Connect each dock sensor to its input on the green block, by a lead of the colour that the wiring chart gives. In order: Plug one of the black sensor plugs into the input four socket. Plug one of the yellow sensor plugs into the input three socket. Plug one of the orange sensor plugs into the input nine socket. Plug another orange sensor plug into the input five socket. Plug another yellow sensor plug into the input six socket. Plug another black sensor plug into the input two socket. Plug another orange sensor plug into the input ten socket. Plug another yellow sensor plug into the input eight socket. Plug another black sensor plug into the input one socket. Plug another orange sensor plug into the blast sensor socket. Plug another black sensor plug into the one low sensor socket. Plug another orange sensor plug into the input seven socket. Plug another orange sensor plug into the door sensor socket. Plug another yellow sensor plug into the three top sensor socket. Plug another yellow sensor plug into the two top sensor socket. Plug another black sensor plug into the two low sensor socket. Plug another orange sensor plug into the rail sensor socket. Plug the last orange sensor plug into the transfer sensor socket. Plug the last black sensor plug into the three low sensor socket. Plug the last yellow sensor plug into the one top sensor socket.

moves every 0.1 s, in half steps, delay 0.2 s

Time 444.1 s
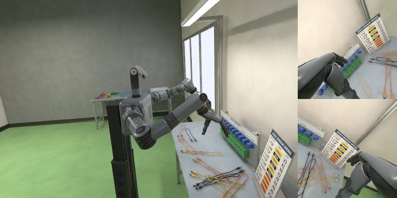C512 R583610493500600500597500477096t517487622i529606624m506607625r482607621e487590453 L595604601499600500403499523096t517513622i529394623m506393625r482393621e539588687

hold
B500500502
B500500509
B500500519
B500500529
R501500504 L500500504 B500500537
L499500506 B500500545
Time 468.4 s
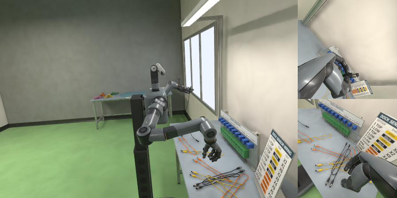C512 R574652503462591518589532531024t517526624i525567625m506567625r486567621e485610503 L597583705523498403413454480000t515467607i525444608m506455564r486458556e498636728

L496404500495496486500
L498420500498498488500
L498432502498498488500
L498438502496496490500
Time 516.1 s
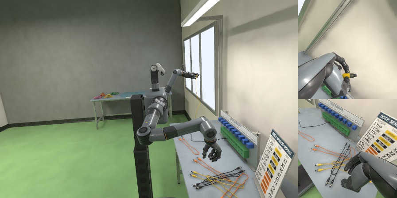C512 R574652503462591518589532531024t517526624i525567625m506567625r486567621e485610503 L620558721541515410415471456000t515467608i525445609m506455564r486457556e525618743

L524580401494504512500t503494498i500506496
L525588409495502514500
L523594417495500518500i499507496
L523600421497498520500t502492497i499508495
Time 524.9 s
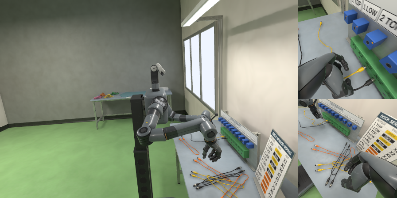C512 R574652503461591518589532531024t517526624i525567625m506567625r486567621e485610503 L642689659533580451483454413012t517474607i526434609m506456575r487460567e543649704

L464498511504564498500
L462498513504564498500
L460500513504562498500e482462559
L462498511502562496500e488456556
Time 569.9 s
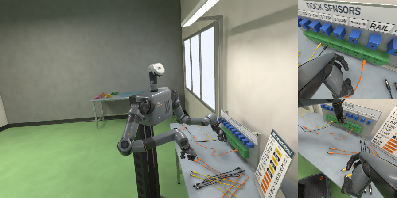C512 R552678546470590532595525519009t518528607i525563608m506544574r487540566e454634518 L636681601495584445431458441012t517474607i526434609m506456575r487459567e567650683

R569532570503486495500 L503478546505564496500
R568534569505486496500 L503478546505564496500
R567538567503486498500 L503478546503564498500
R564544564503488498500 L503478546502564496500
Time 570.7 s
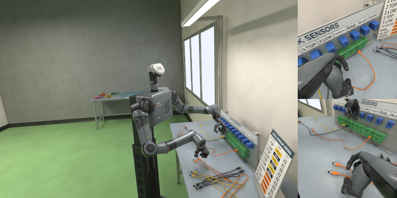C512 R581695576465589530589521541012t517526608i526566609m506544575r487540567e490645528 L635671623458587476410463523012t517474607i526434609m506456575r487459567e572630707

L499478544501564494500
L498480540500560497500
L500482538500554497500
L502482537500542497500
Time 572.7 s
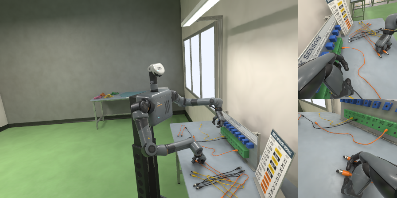C512 R577713587466589529588519544011t517526608i526564608m506544575r487540567e488650536 L636663643458590512455467583012t517474607i526434609m506456575r487459567e577618712

Ri500503502
hold
Ri500504502
hold
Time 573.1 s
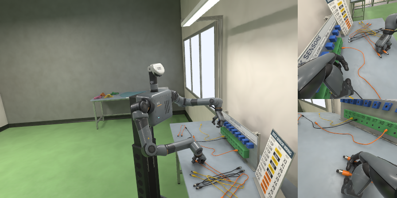C512 R576713587466589529588519544011t517526608i526565608m506544575r487540567e488650536 L636663643458590512455467583012t517474607i526434609m506456575r487459567e577618712

hold
Ri501504503
hold
Ri501505503
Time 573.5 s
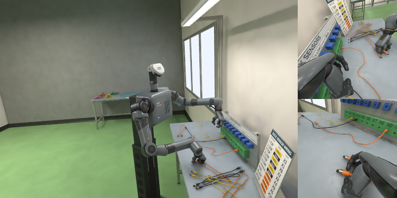C512 R576713587466589529588519544011t517526608i526565608m506544575r487540567e488650536 L636663643458590512455467583012t517474607i526434609m506456575r487459567e577618712

hold
hold
hold
Ri501506503
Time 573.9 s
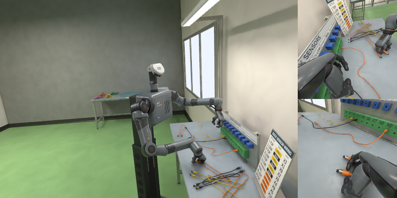C512 R576713587466589530588519544011t517526608i526565608m506544575r487540567e488650536 L636662643458590512455467583012t517474607i526434609m506456575r487459567e577618712

hold
hold
hold
hold
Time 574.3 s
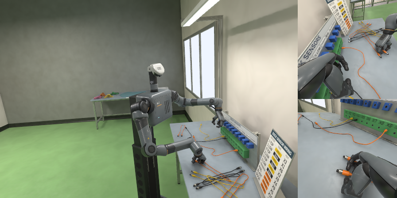C512 R576713586466589530588519544011t517526608i526565609m506544575r487540567e488650536 L636662643458590512455467583012t517474607i526434609m506456575r487459567e577618712

hold
hold
Ri501507503
Rt500501500i501505503
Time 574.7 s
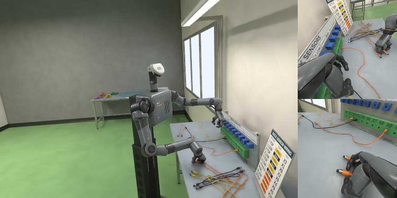C512 R576713586466589530588519544012t517526608i526565609m506544575r487540567e488650536 L636662643458590512455467583012t517474607i526434609m506456575r487459567e577618712

R502504499t500505500i500497501
R503502500i500496501
Ri500495500
R499504498t500502500i500495500
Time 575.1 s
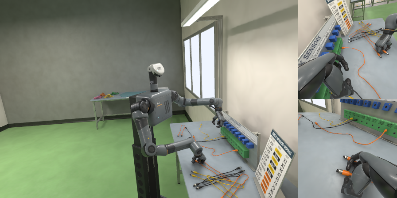C512 R576713586466589530588519544010t518528608i526565609m506544575r487540567e488650536 L636662643458590512455467583012t517474607i526434609m506456575r487459567e577618712

Ri500495500
Rt500501500i500495500
R499504498t500499499i500500499
Rt501504497i500497497m500500498r500500498
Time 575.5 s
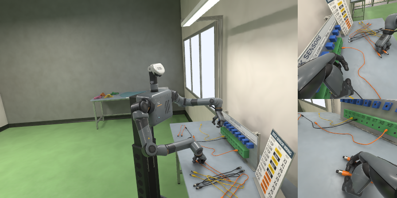C512 R577713587466589529588519544003t518532608i525559609m506544575r487540567e488650536 L636663643458590512455467583012t517474607i526434609m506456575r487459567e577618712

Rt501509496i499493496m500500497r500500497
Rt501511495i499491495m500500497r500500497
R499484498t501511496i499489495m500500497r500500497
R500460497501498502500m500500497r500500497
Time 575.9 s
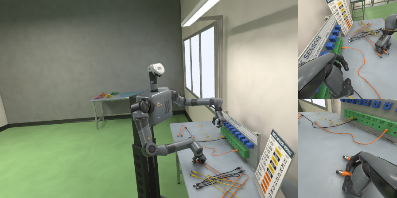C512 R577713587466589529588520544001t517533606i525557607m506544573r487540565e488650536 L636663643458590512455467583012t517474607i526434609m506456575r487459567e577618712

R506432495508500504500t502509497i499491496m500500497r500500497
R509412493515504506500t502505498i499495497m500500497r500500497
R514396486526510510500m500500497r500500497
R522384477535514515500t502506498i499494497m500500497
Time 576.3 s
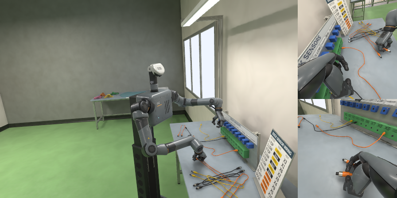C512 R577705586465588531588520544000t516533607i525556608m506544569r487540561e488649534 L636663643458590512455467583012t517474607i526434609m506456575r487459567e577618712

R529376472539516517500t502507497i499493496m500500497r500501498
R531376468539516517500t502509496i499492495
R531378468541514519500i499491495m500501498r500501499
R529380469541514519500t503511495i499490494r500501499
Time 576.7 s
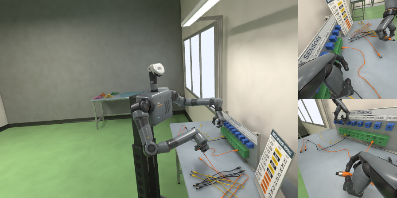C512 R582680583461575554590518540000t516533607i525556608m506544565r487541558e491646530 L636663643458590512455467583012t517474607i526434609m506456575r487459567e577618712

R527380470539514520500r500501499
R523378471537512521500t503512495i499489494r500501499
R521378475536510520500
R519378479535508518500
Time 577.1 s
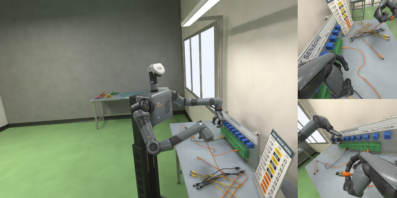C512 R588653577460550577592520535001t516533607i525556608m506545564r487542557e497643527 L636663643458590512455467583012t517474607i526434609m506456575r487459567e577618712

R515376483532506518500
R512374486528506516500e533482497
R510374490525504516500
R507374492522504515500
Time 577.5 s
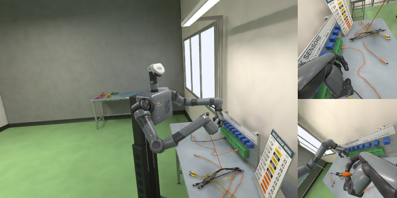C512 R592625572460523589591525534000t515534607i525556609m506545564r486543556e503639525 L636663643458590512455467583012t517474607i526434609m506456575r487459567e577618712

R505372493518504513500
R502372496516504513500
R500374497513506513500
R502372499509508511500
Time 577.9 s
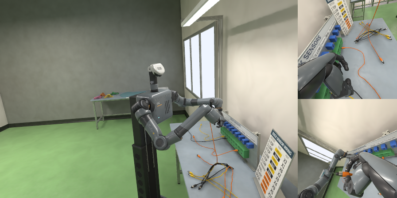C512 R594596570462504593589529535000t515534607i525556609m506545564r486543556e511633523 L636663643458590512455467583012t517474607i526434609m506456575r487459567e577618712

R500380500507508509500
R500398500506508508500
R502418499505508506500
R502432499502506506500
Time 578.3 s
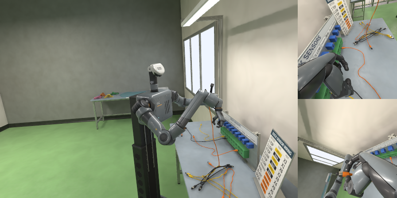C512 R595569570467494594588534533000t515534607i525556609m506545564r486543556e518622519 L636663643458590512455467583012t517474607i526434609m506456575r487459567e577618712

R502438499501506504500
R500438500502508503500t503508497i499492495
R501440502502510503500t503505498i500494497
R501440502500510503500
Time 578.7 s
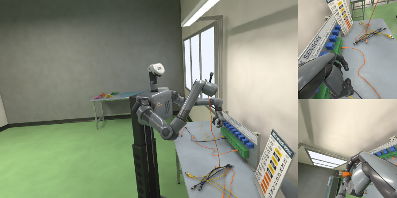C512 R596553570473491596588538529000t515534607i525556609m506545564r486543556e522613516 L636663643458590512455467583012t517474607i526434609m506456575r487459567e577618712

R500438500500508503500
R500438500502508503500t503507497i500493496
R498438501502510503500t503508497i500492496
R496440501501510502500t503509496i500491495
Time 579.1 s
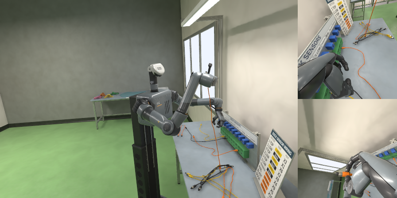C512 R596539570479490597589540523001t516533607i525556609m506545564r486543556e525605514 L636663643458590512455467583012t517474607i526434609m506456575r487459567e577618712

R496456501501508502500t503511495i499490494
R498480501t503512495i499489493
R500496500i499488493
R500500500
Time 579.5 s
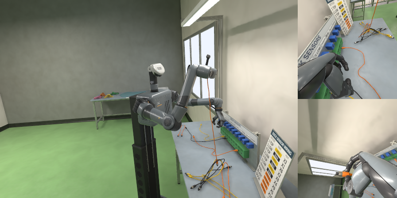C512 R596527570486489598590541517001t516533607i525556609m506545564r486543556e526597513 L636663643458590512455467583012t517474607i526434609m506456575r487459567e577618712

hold
hold
hold
hold
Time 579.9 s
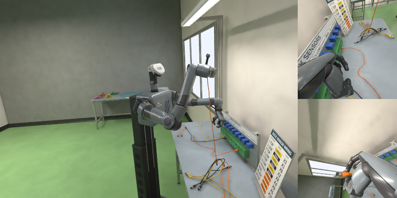C512 R596527570487488598590541517000t515533607i525555609m506545564r486543556e526597513 L636663643458590512455467583012t517474607i526434609m506456575r487459567e577618712

hold
B500500503
B500500514
B500500530
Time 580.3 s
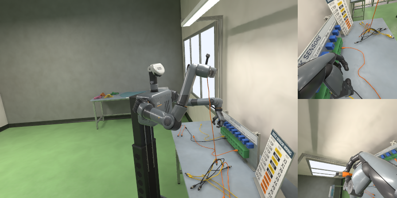C512 R596527570487488598590541517000t515533607i525555609m506545564r486543556e526597513 L636663643458590512455467583012t517474607i526434609m506456575r487459567e577618712

L501500504 B500500547
R502498509500498500500 L500502507 B500500559
L500502507 B500500567
B500500569
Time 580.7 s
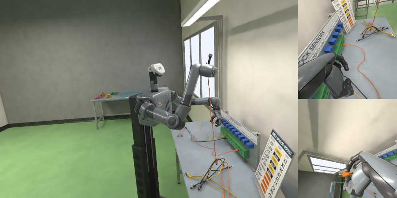C512 R600527577479488597588541524000t515533607i525555609m506545564r486543556e534597516 L634662653457590509448467579012t517474607i526434609m506456575r487459567e570618718

R498500501 L498498501 B500500568
B500500563
B500500554
B500500541
